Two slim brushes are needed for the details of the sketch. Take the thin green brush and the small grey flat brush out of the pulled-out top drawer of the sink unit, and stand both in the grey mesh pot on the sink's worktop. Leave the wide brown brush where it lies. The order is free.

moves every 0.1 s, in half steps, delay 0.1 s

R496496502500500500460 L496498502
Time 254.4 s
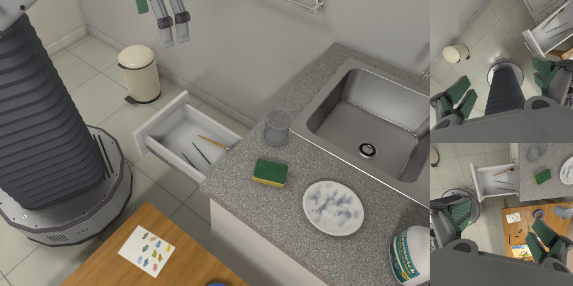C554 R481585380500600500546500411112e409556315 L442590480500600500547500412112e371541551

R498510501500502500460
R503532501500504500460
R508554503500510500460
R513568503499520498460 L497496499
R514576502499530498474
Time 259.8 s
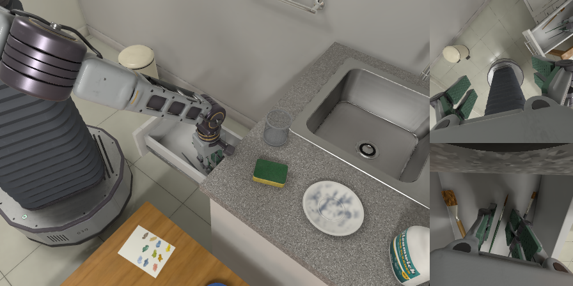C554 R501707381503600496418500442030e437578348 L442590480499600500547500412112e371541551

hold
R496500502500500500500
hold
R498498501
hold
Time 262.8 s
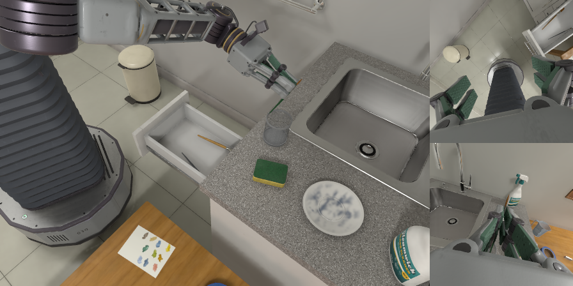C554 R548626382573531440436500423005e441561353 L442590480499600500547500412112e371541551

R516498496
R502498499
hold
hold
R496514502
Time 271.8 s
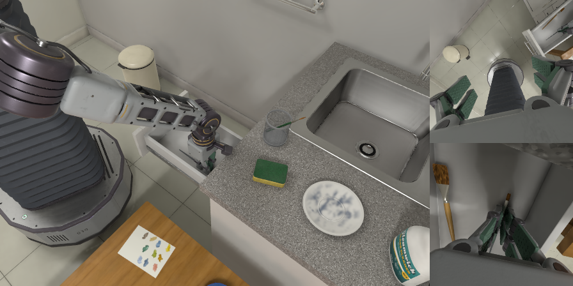C554 R497707379500600500436500423006e433580342 L441590480500600500547500412112e371541551

hold
R496476504
R495452507499500498500e498474487
R493430508497500495500e492462475
R490414512493500490500e487460469
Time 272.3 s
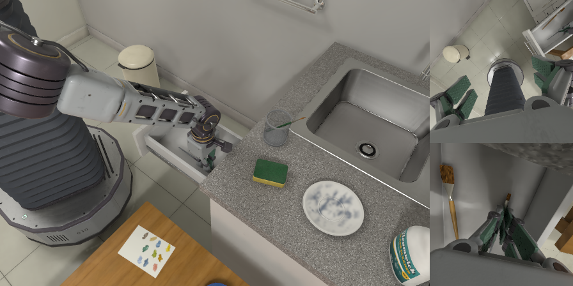C554 R497703380501600500436500423006e432577340 L442590480499600500547500412112e371541551

R492402511485500483500e484460468
R496398511479500477500
R501396511476500474500
R507396510475500472500
R513396509475500472500
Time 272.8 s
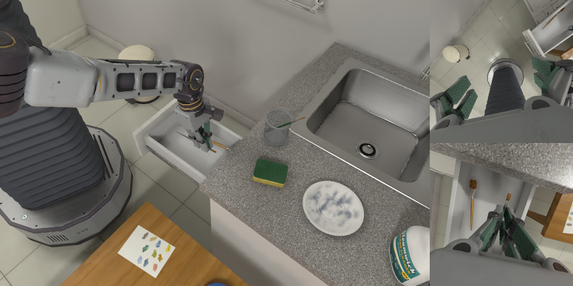C554 R496678383518597486436501423005e426567330 L441590480499600500547500412112e371541551

R520398508475500472500
R530398505474500470500e508484507
R536402504475500472500e513484513
R547404504477500471500e520484521
R556412501476500470500e525486528
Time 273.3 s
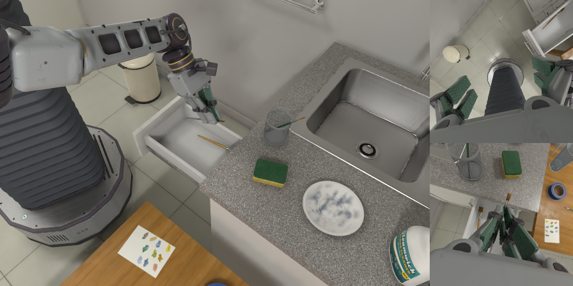C554 R503651385542584466437500423005e425562328 L442590480499600500547500412112e371541551

R567422496474500470500
R573432495475500472500
R583440492477500471500
R589450489477500471500
R590462488477500471500e535496556
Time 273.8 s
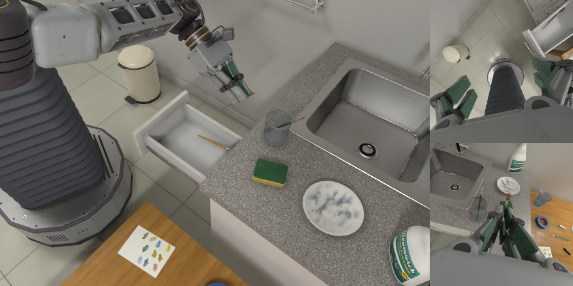C554 R522632383562560449437500423005e431560336 L442590480499600500547500412112e371541551

R586472488479500472500
R575482489483498479500
R566490489488498486500
R552494492494498492500
R535494494
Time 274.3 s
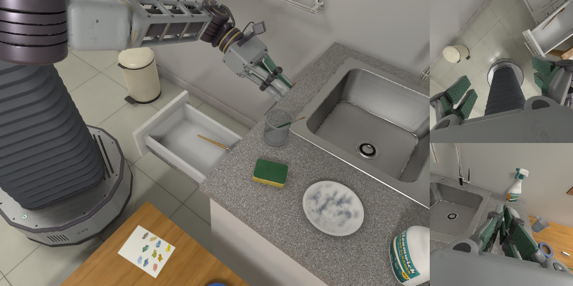C554 R545626380572537441436500423005e439561349 L442590480499600500547500412112e371541551

R516496496
hold
hold
hold
R496514502
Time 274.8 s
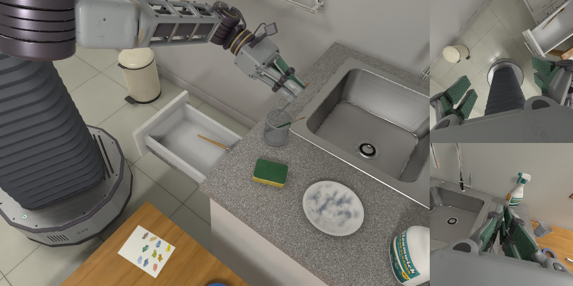C554 R550625379573536441437500422005e440561351 L441590480500600500547500412112e371541551

R495534503e509512522
R493550504499500498500e513520531
R494556505
R493556504
R491552504
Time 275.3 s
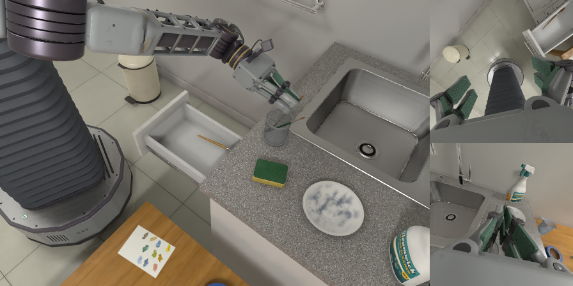C554 R550638380573535441437500422005e442565355 L442590480499600500547500412112e371541551

R492544502
R495534503
R495524503
R495516503500500500516
R496504502
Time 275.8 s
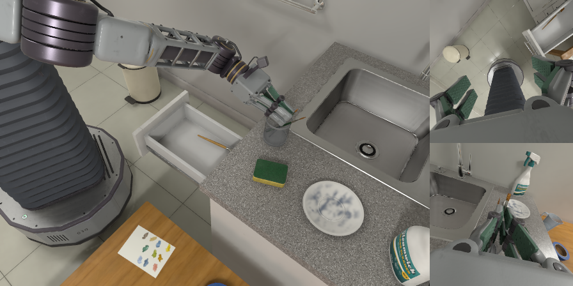C554 R549649380573535441437500422006e443571359 L442590480499600500547500412112e371541551

Re505500515
hold
hold
hold
R483482511
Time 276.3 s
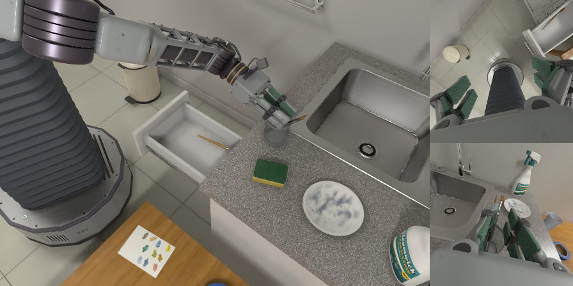C554 R549649381573535441437500422022e443571361 L441590480499600500547500412112e371541551

R469468522500500500540
R454456534500500500540
R448452539500502500540
R449452541500502500540
R455458536500500500540e503484501
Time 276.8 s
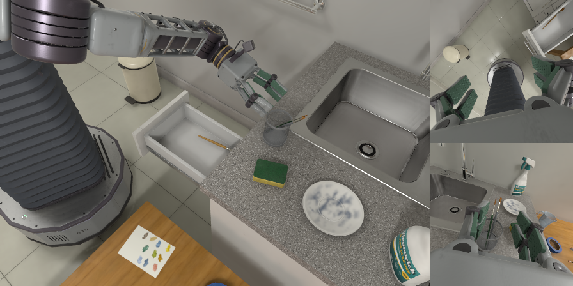C554 R539641388573535441437500422068e442567356 L441590480499600500547500412112e371541551

R464464527500500500534e502484504
R471474519
R485482510
hold
R498496501
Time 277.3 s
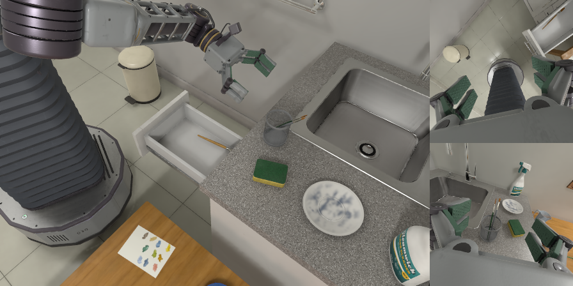C554 R532635394573536441437500422112e441563354 L441590480499600500547500412112e371540551

hold
hold
hold
hold
hold
